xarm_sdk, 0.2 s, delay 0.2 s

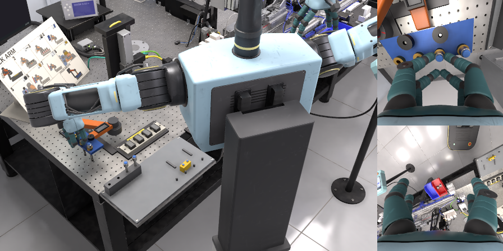R 290 -347 497, 0 0 -100, 0 100 0, 112, tips 19 -66 131, 19 66 131, -19 66 131, -19 -66 131. L 419 452 117, 3 1 -100, -95 -31 -3, 14, tips 18 14 131, 19 -16 131, -19 -7 128, -19 7 129. Base. Camera -758 396 1180, 71 -22 -67, -30 -95 0
right.set_servo_cartesian([289.5, -346.7, 496.7, 179.9, -0.1, -180.0])
right.set_gripper_position(850)
right.move_thumb(18.6, -65.8, 131.2)
right.move_index(18.6, 65.7, 131.2)
right.move_middle(-18.6, 65.7, 131.2)
right.move_ring(-18.6, -65.7, 131.2)
left.set_servo_cartesian([419.2, 452.0, 117.2, -178.4, -0.1, -72.1])
left.set_gripper_position(106)
left.move_thumb(18.3, 14.1, 130.8)
left.move_index(18.6, -16.1, 131.3)
left.move_middle(-18.6, -7.4, 128.4)
left.move_ring(-18.6, 7.4, 128.7)
base.move(0.0, 0.0, 0.0)

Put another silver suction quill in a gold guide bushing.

right.set_servo_cartesian([290.0, -346.7, 496.5, 179.9, -0.1, -180.0])
left.set_servo_cartesian([419.1, 451.8, 129.2, -178.4, -0.1, -72.1])
left.set_gripper_position(136)
left.move_thumb(18.3, 16.4, 130.7)
left.move_index(18.6, -17.6, 131.3)
left.move_middle(-18.6, -9.4, 128.2)
left.move_ring(-18.6, 10.0, 128.4)
base.move(0.1, 0.0, 0.0)
